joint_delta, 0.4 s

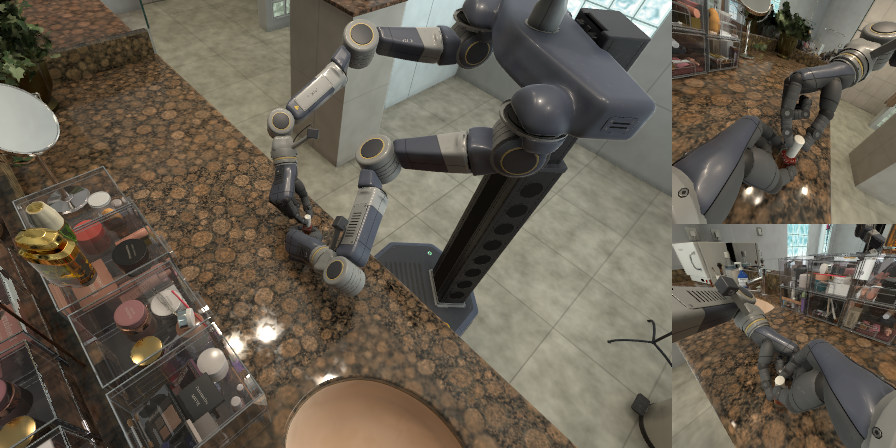R joints -9 86 -120 37 -8 53 139, 497 195 68, -54 30 -79, 42 90 6, 2, tips 16 35 124, 16 59 125, 7 45 63, -10 43 56, -22 42 51. L joints -16 61 103 80 -11 -114 -56, 494 201 25, -13 -82 -56, -99 16 -1, 11, tips 15 -29 124, 15 -65 125, 7 -45 63, -10 -42 56, -22 -42 51. Torso joints 585. Camera 486 788 787, -7 -62 -78, -100 1 8

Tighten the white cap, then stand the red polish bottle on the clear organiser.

R579593423813539087682498t503529487i506472486m500500500r500500500l500500500 L485501520527510515507489t503470488i506529488m500500500r500500500l500500500
